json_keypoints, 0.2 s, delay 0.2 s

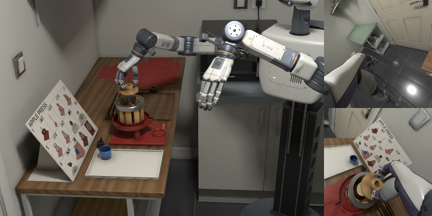R 420 -613 258, 0 0 -100, 87 -50 0, 31, tips 15 23 124, 23 69 125, 6 68 125, -10 43 56, -22 42 51. L 621 -71 417, 0 0 -100, -100 0 0, 96, tips 15 12 123, 21 -106 124, 4 -106 125, -13 -107 122, -28 -104 102. Base. Camera 1753 583 1059, -71 -54 -46, -59 81 -4
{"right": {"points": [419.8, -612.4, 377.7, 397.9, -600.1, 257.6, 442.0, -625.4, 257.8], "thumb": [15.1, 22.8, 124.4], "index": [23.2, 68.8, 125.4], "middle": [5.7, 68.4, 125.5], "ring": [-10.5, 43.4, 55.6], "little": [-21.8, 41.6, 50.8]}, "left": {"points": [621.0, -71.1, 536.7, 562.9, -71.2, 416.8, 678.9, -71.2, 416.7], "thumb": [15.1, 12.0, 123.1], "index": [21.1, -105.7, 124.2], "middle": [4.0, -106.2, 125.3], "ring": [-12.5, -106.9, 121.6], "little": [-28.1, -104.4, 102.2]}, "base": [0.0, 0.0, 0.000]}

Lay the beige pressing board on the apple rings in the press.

{"right": {"points": [421.0, -611.9, 352.2, 405.0, -604.0, 232.2, 435.9, -621.7, 232.2], "thumb": [16.2, 38.6, 120.7], "index": [22.7, 60.3, 123.1], "middle": [6.0, 61.2, 123.1], "ring": [-10.2, 43.0, 55.5], "little": [-21.0, 40.8, 51.6]}, "base": [0.1, 0.0, 0.000]}
